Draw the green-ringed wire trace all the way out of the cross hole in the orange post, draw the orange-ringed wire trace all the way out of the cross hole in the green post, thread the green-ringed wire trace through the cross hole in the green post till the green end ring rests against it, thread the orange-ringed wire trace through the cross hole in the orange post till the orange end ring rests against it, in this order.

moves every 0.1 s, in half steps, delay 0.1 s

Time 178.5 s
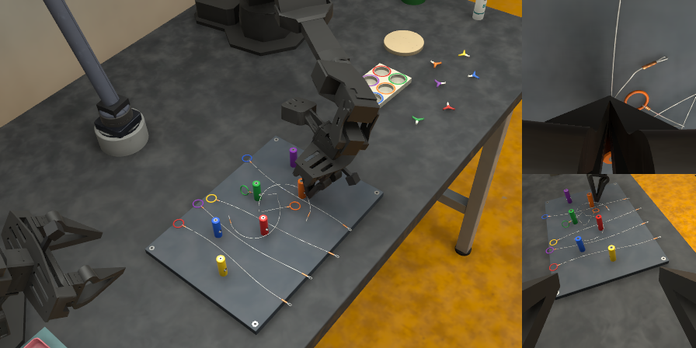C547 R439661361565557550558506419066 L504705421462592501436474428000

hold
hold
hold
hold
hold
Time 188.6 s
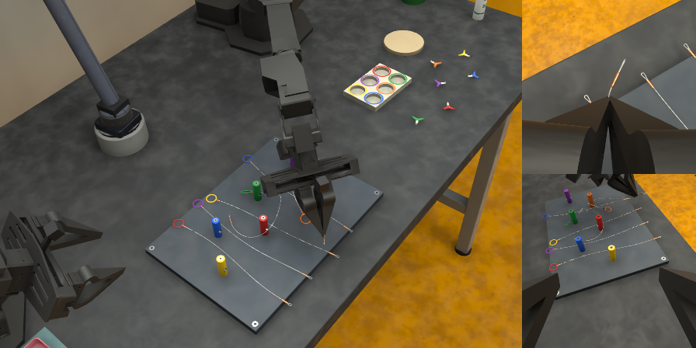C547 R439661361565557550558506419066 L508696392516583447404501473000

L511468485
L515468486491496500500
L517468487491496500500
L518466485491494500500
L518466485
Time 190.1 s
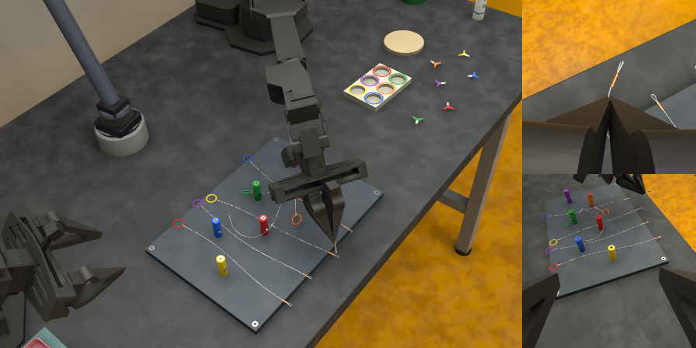C547 R439661361565557550558506419066 L512695388519582445405501468000

L516452495489496499500
L516450495488496498500
L516446495488496498500
L518436492
L518430492485496498500
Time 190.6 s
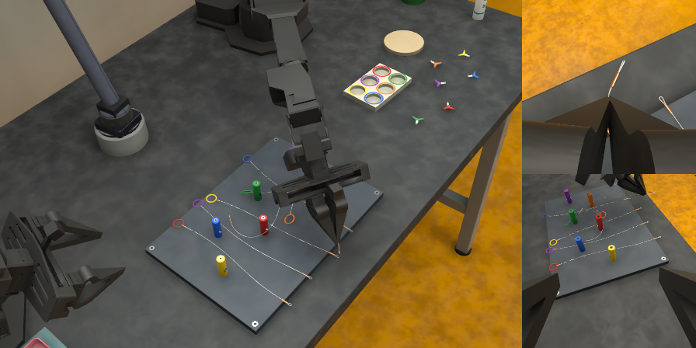C547 R439661361565557550558506419066 L514697389520581445406501467000

L518430492485494498500
L519430490483494497500
L517432491
L517434491486496497500
L518434492
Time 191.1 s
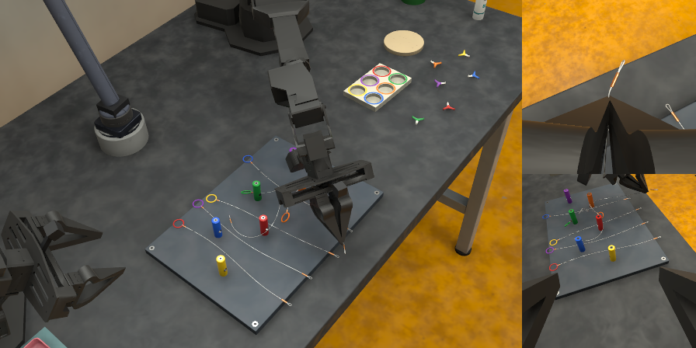C547 R439661361565557550558506419066 L515696388522580444406501465000

L520434493485496498500
L520436493
L522440494486496497500
L523440492
L521442491488496498500
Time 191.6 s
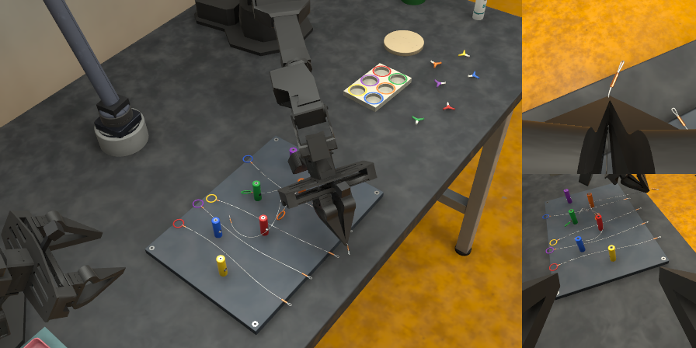C547 R439661361565557550558506419066 L517697388523579443407501464000

L524444490
L524450490488496498500
L522454489488496498500
L520460488
L521466491489496499500
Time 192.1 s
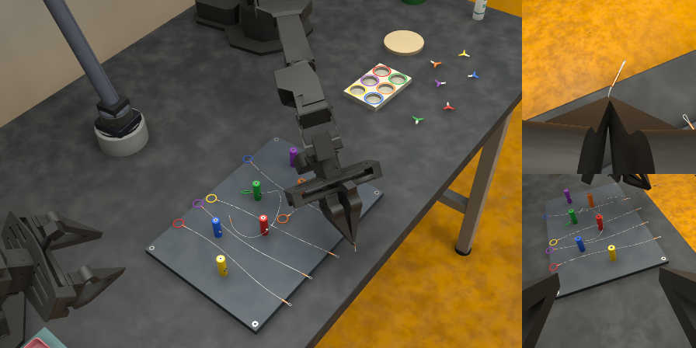C547 R439661361565557550558506419066 L520696388525578442407502463000

L524468490489496499500
L526470490489494499500
L528470491488494498500
L527468488
L527464488487496495500
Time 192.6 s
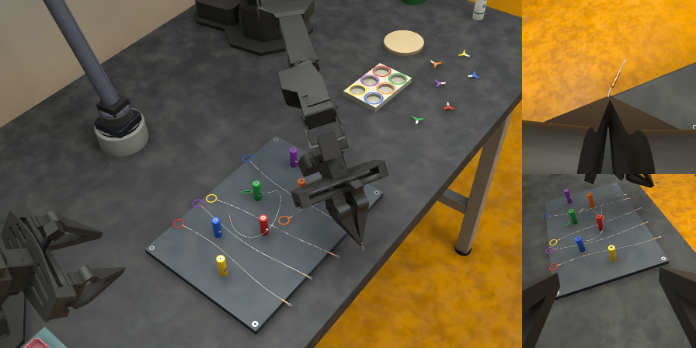C547 R439661361565557550558506419066 L523696387526576441408501461000

L526466490489496496500
L528464486486496497500
L527466488486496497500
L529466489486496497500
L525468491
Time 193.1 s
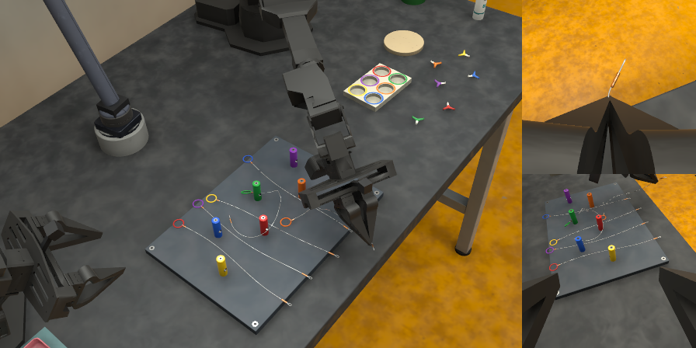C547 R439661361565557550558506419066 L526695386529573438409501459000

L521472496
hold
L511476497494498499500
hold
hold
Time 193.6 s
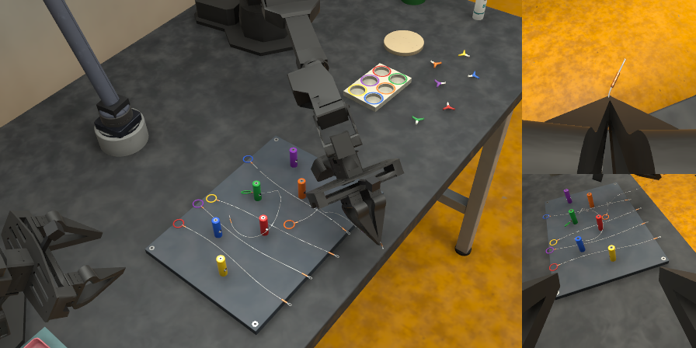C547 R439661361565557550558506419066 L529694386530571436409501458000

hold
hold
hold
L505474496
hold
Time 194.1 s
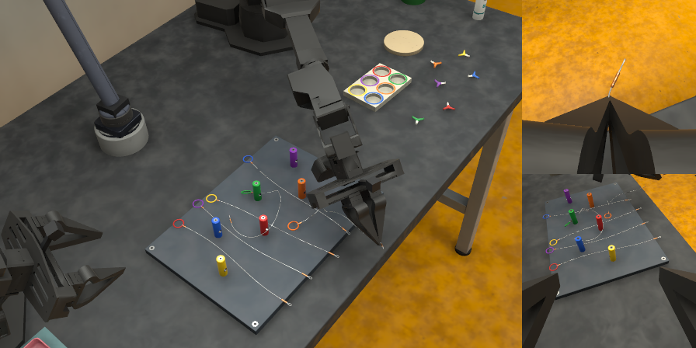C547 R439661361565557550558506419066 L529694386530571436409501458000

hold
hold
hold
hold
hold
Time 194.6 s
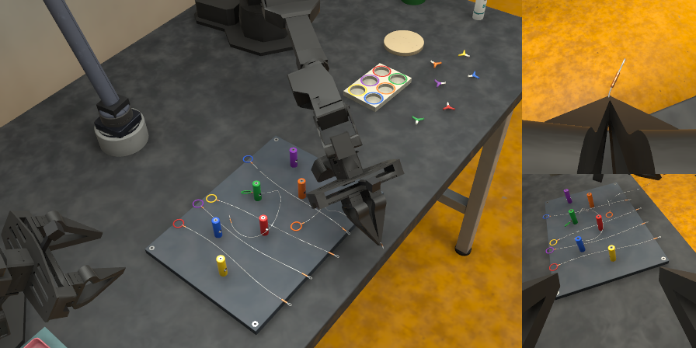C547 R439661361565557550558506419066 L529694386530571436409501458000

hold
hold
hold
hold
hold
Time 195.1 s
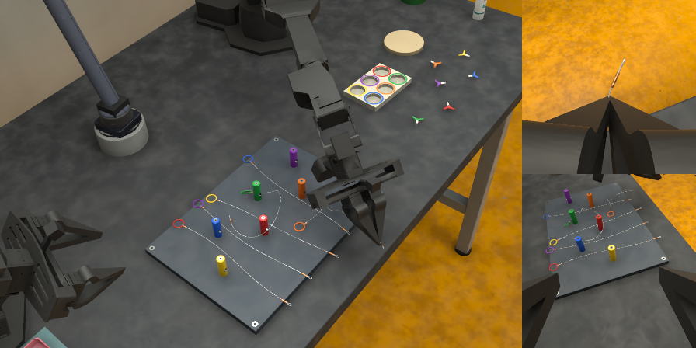C547 R439661361565557550558506419066 L529694386530571436409501458000

hold
hold
hold
hold
hold
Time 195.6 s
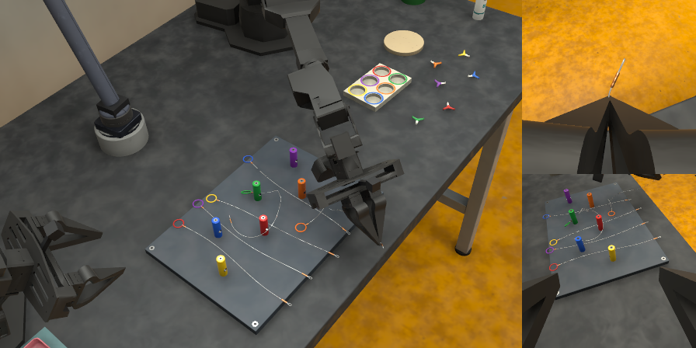C547 R439661361565557550558506419066 L529694386530571436409501458000

hold
hold
hold
hold
hold
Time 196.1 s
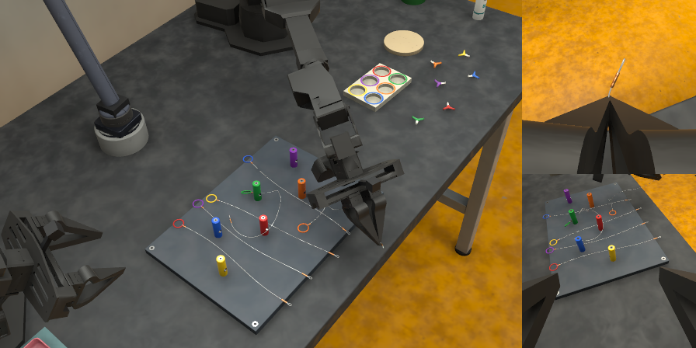C547 R439661361565557550558506419066 L529694386530571436409501458000

hold
hold
hold
hold
hold
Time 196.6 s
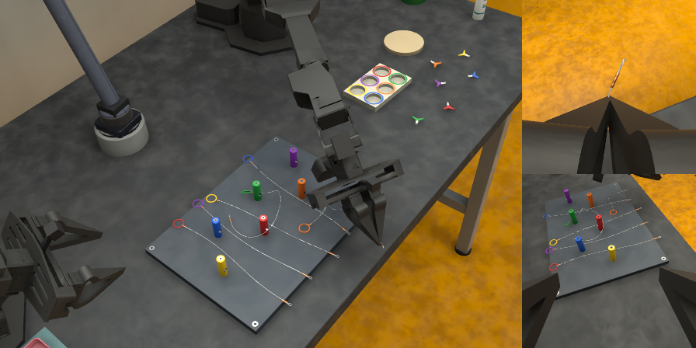C547 R439661361565557550558506419066 L529694386530571436409501458000

hold
hold
hold
hold
hold
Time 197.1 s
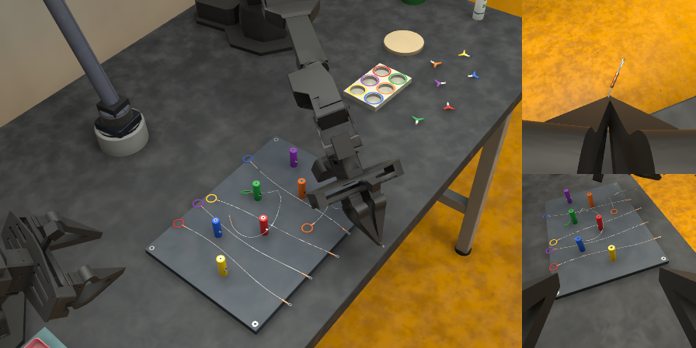C547 R439661361565557550558506419066 L529694386530571436409501458000

hold
hold
L505472496
hold
hold
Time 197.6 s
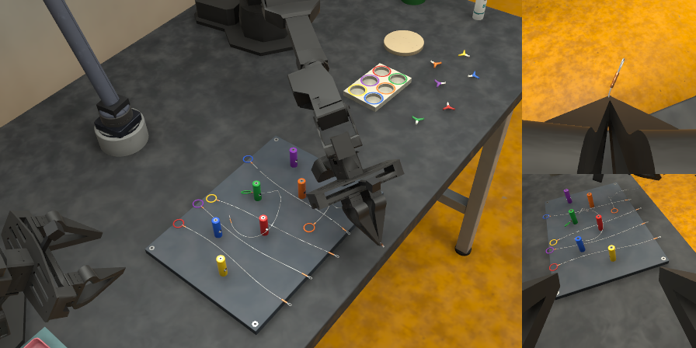C547 R439661361565557550558506419066 L529694386530571436409501458000

hold
hold
hold
hold
hold
